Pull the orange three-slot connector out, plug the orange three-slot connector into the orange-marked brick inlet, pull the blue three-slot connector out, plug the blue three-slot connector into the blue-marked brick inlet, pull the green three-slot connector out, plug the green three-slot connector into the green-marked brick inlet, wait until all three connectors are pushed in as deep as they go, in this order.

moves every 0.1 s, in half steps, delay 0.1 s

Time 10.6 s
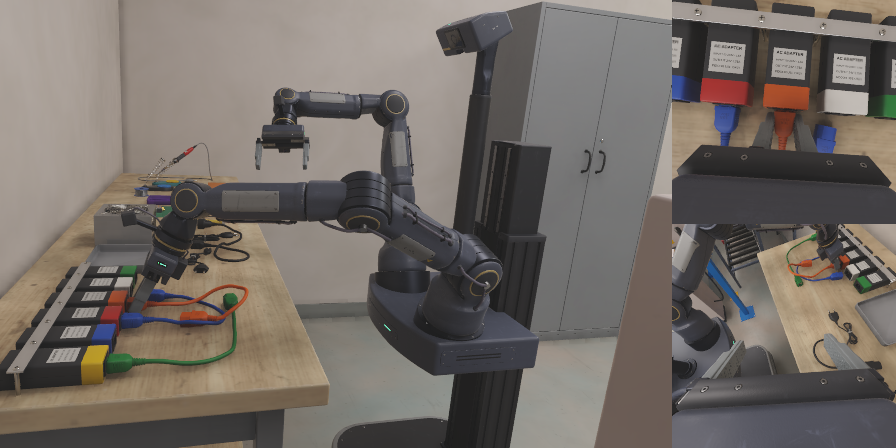C513 R467540574506568427400507499110e540498636 L413597470455589487473500596025e517538470

hold
hold
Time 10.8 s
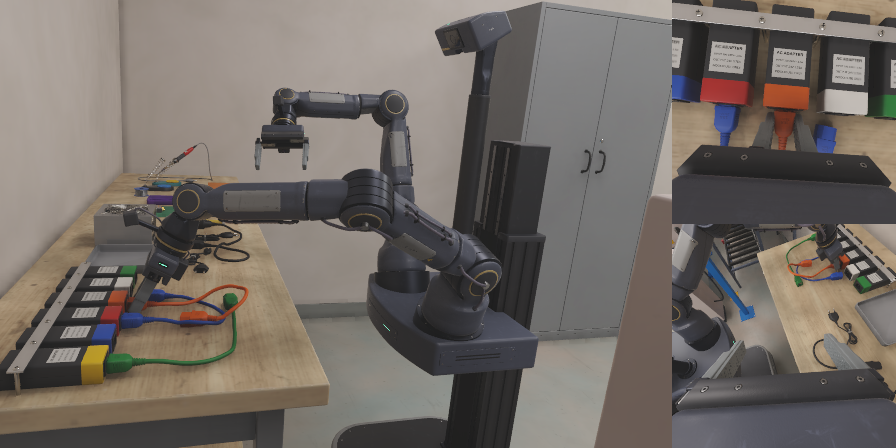C513 R467540574506568427400507499110e541498636 L413597470454588487473500596025e518537470

hold
hold
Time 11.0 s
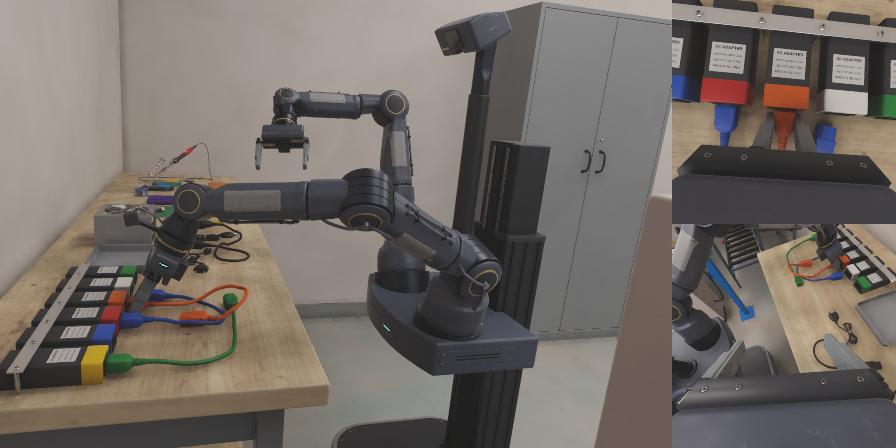C513 R468539574506568427400507499110e541498636 L413597470454588487473500596025e518537470

L504498501500500500500
hold
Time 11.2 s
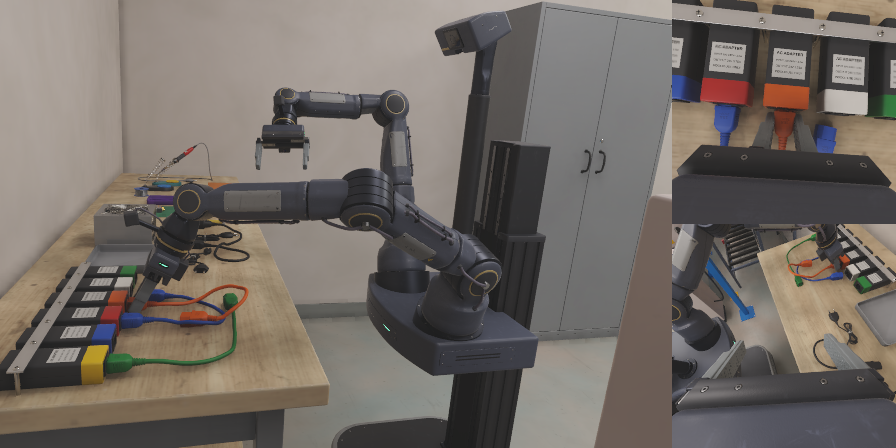C513 R468539574506568427400507499110e541498636 L413597470454588487473500596025e518537470

L502498501
hold
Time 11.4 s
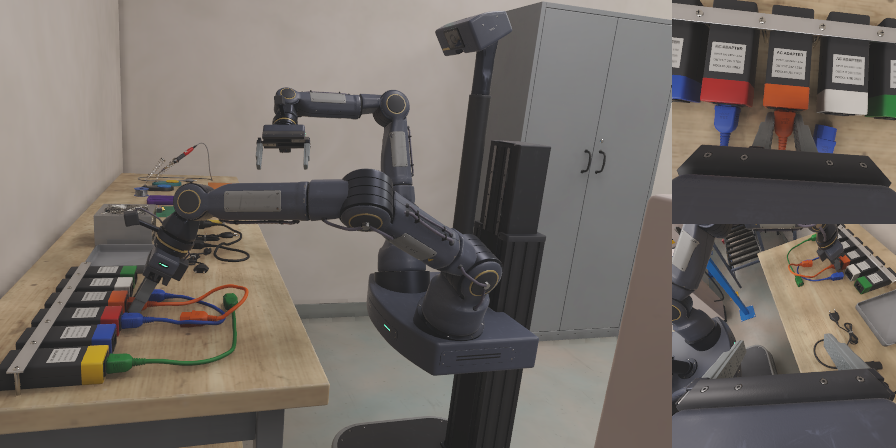C513 R468539574506568427400507499110e541498636 L413597470454588487473500596025e518537470

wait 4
L502498501500500500514
L502498501500500500512
hold
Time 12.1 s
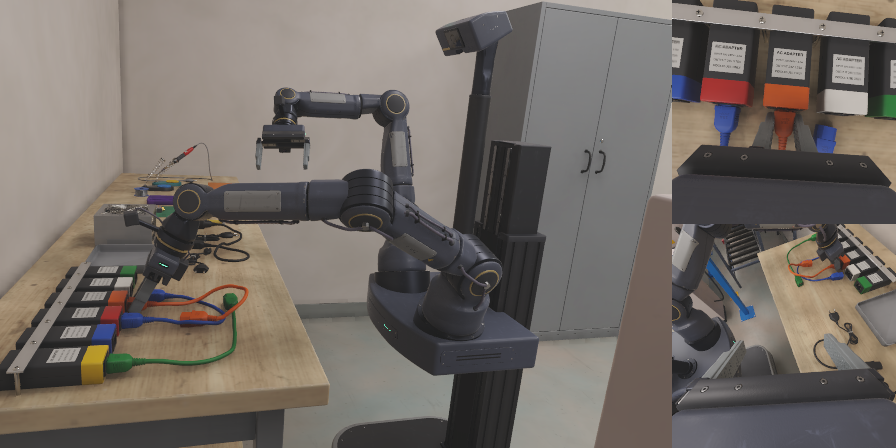C513 R468539574506568427400507499110e541498636 L413597470454588487473500596025e518537470

hold
L503498499500500500510
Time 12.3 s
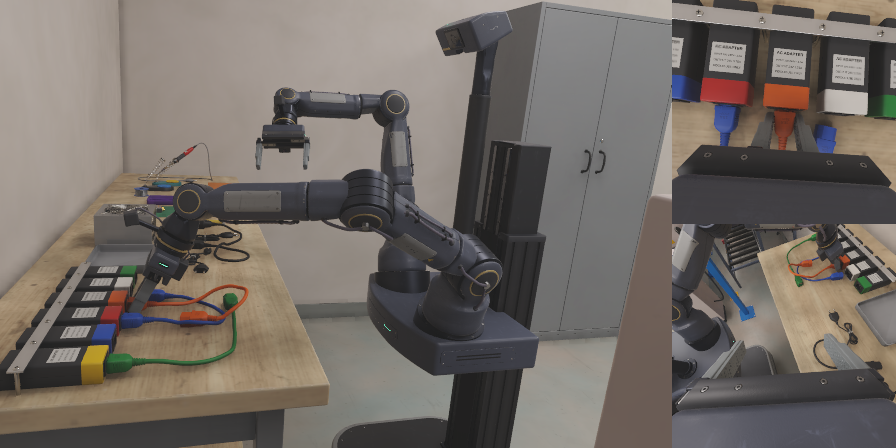C513 R468539574506568427400507499110e541498636 L413597470454588487473500596039e518537470

L510488502
L522472504
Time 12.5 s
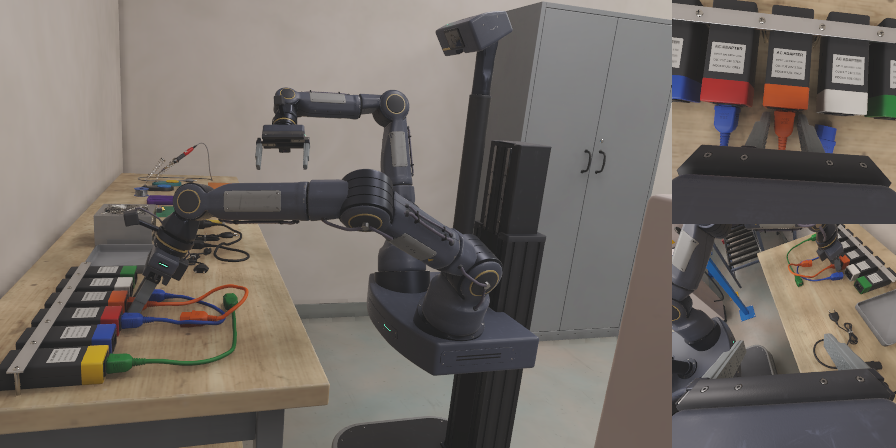C513 R468539574506568427400507499110e541498636 L413597470454588487473500596039e518537470

L533458494
L537452472
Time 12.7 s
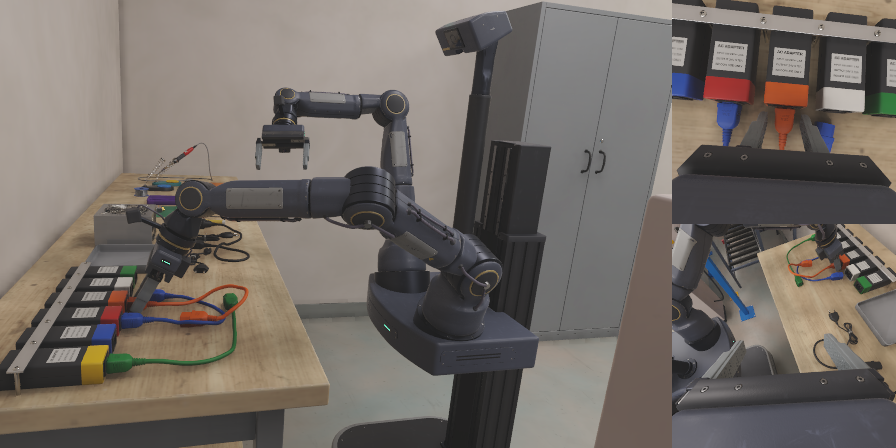C513 R468539574506568427400507499110e541498636 L416593470454588487473500596045e521533469

L536464443
L528486421501500498500
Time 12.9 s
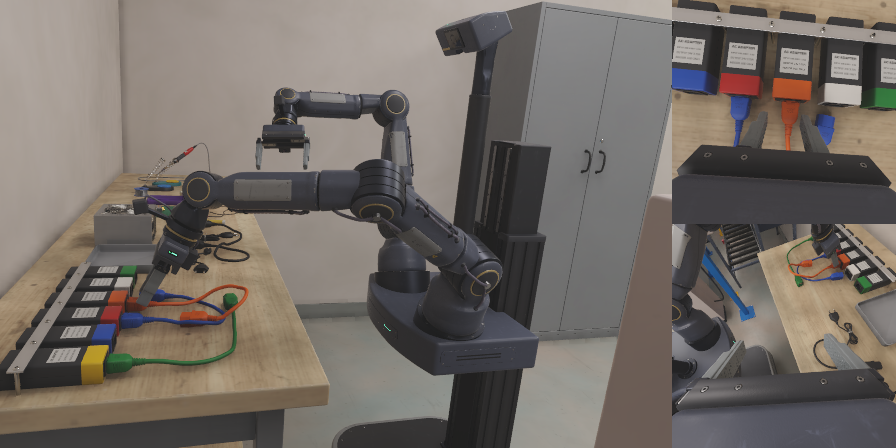C513 R468539574506568427400507499110e541498636 L419589467454588487473500596045e525531466

L512512421
L496532445
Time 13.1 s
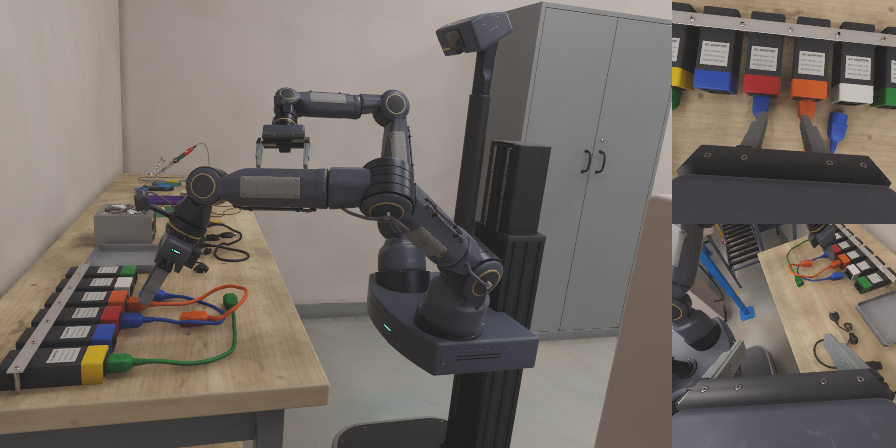C513 R468539574506568427400507499110e541498636 L422588458455588487473500596045e527533463

L487540473
L486536488
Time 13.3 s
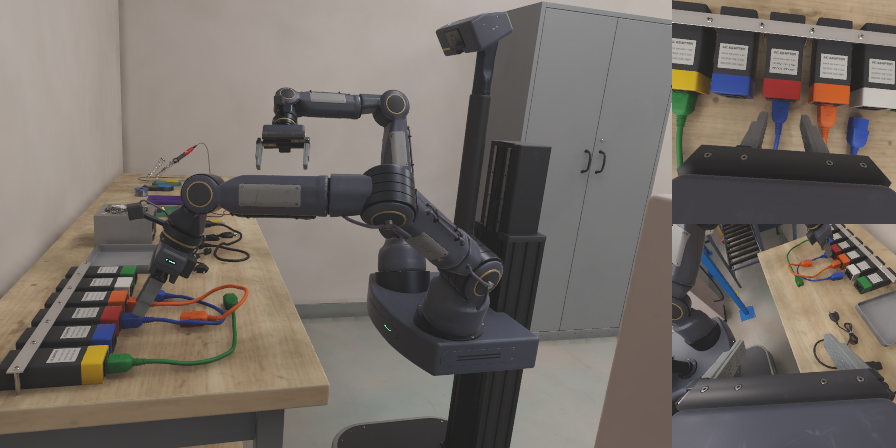C513 R468539574506568427400507499110e541498636 L421592453455588487473500596045e525536462

L489522496
hold
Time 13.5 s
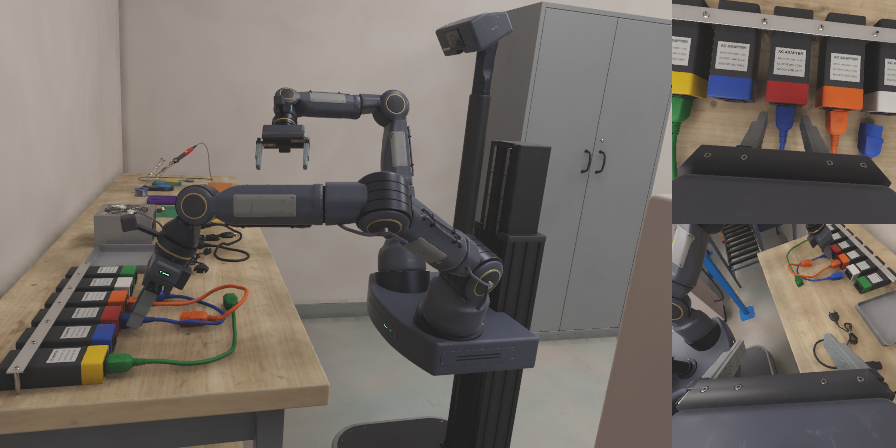C513 R468539574506568427400507499110e541498636 L419596452455588487473500596045e524538462

hold
L502498501500500500460
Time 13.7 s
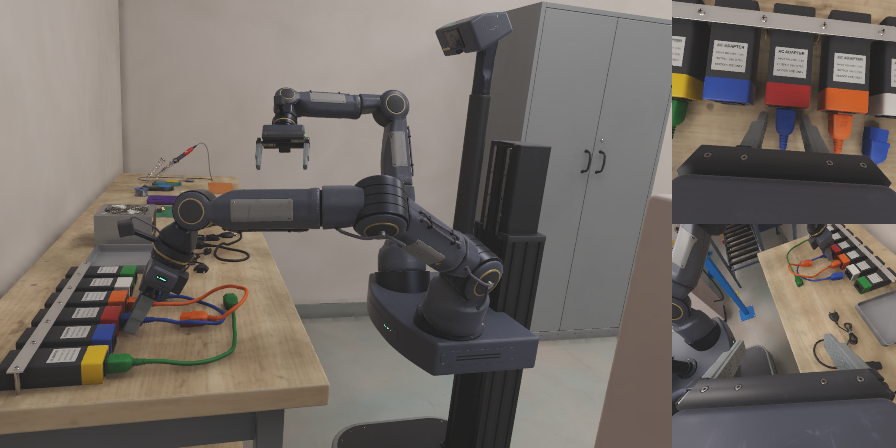C513 R468539574506568427400507499110e541498636 L419596452455588487473500596045e524538462

L502498501500500500460
L502498501500500500460
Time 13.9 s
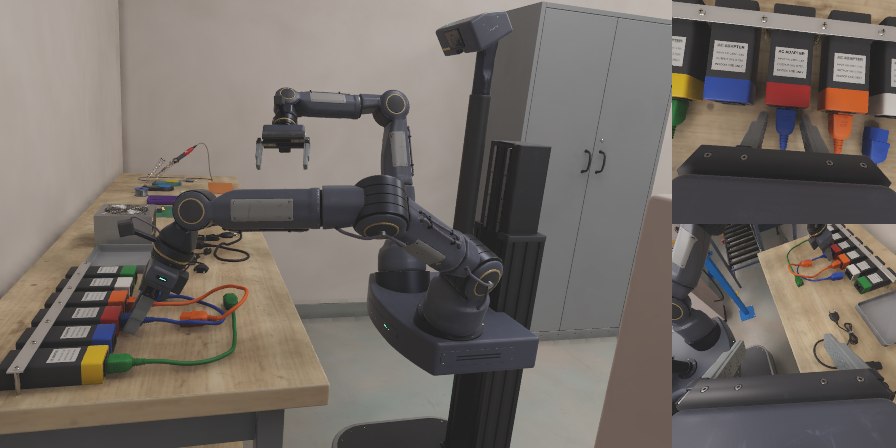C513 R468539574506568427400507499110e541498636 L419597452455588487473500596045e523538462

hold
L502498501500500500469
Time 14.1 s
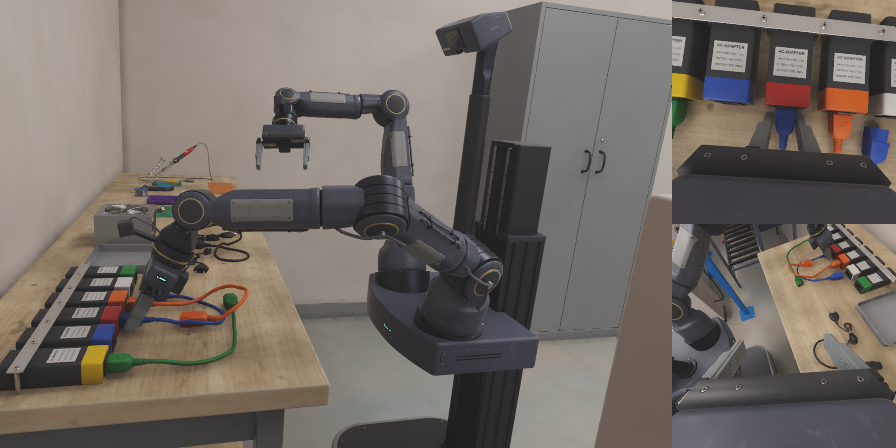C513 R468539574506568427400507499110e541498636 L419596452455588487473500596026e523538462

hold
hold
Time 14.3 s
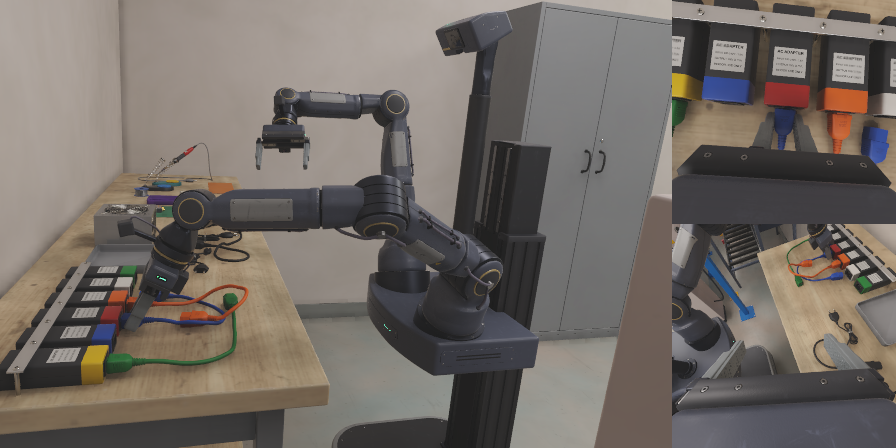C513 R468539574506568427400507499110e541498636 L419596452455588487473500596025e523538462

hold
hold
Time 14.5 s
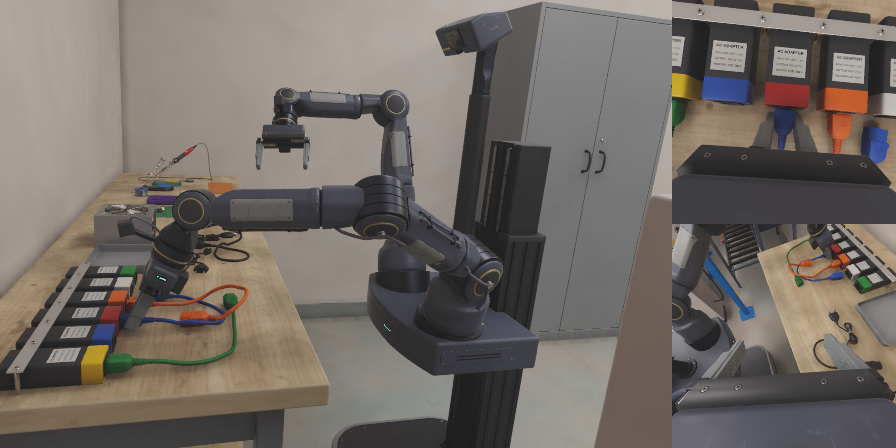C513 R468539574506568427400507499110e541498636 L419596452455588487473500596025e523538462

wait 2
L510498502
L520498504
